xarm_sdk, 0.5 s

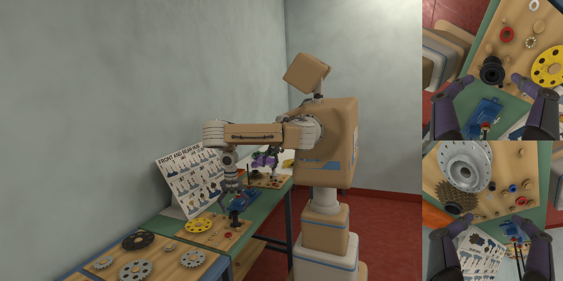R 381 -305 897, 22 38 -90, -86 51 0, 70, tips 0 -43 145, 0 43 145. L 330 260 888, 0 0 -100, 86 51 0, 67, tips 0 42 142, 0 -42 143. Base. Camera -198 1174 1426, 54 -81 -20, -84 -53 -11
right.set_servo_cartesian([381.2, -305.4, 896.7, -179.9, 26.3, -120.3])
right.set_gripper_position(469)
right.move_thumb(0.0, -43.4, 144.9)
right.move_index(0.0, 42.9, 145.0)
left.set_servo_cartesian([329.7, 260.2, 887.8, 179.9, 0.3, 120.8])
left.set_gripper_position(449)
left.move_thumb(0.0, 41.7, 142.3)
left.move_index(0.0, -41.5, 142.7)
base.move(0.0, 0.0, 0.0)

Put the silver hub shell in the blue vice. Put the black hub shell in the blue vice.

right.set_servo_cartesian([379.6, -381.5, 891.6, -179.8, 26.0, -120.9])
right.set_gripper_position(468)
right.move_thumb(0.0, -43.5, 144.9)
right.move_index(0.0, 43.0, 145.1)
left.set_servo_cartesian([329.7, 260.4, 884.8, 179.8, 0.0, 120.7])
left.set_gripper_position(450)
left.move_thumb(0.0, 42.2, 142.1)
left.move_index(0.0, -41.4, 142.8)
